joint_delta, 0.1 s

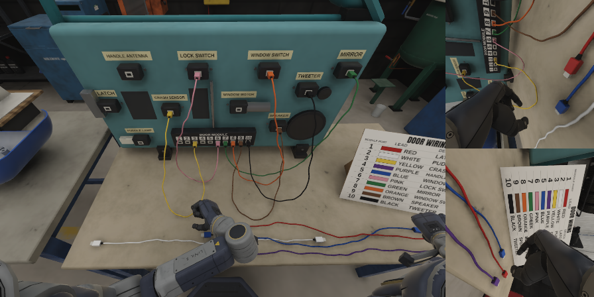R joints 88 15 -19 85 -147 50 86, 301 -676 86, 1 -71 -71, 100 1 0, 14, tips 15 26 124, 15 67 126, 6 43 74, -10 40 66, -21 39 60. L joints -4 9 -62 95 -49 -112 35, 344 91 83, -1 71 -70, -100 -1 0, 14, tips 15 -26 124, 15 -67 125, 7 -43 74, -10 -40 66, -22 -39 59. Torso joints 591. Base. Head 0 48. Camera 111 -1 710, 67 0 -74, 0 -100 0

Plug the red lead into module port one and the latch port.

R500504500492503498498499t500500500i500500499m500500500r500500500l501500499 L492508500495506493504499t500500500i500500500m500500499r500500500l500500500 B500485501 E501500
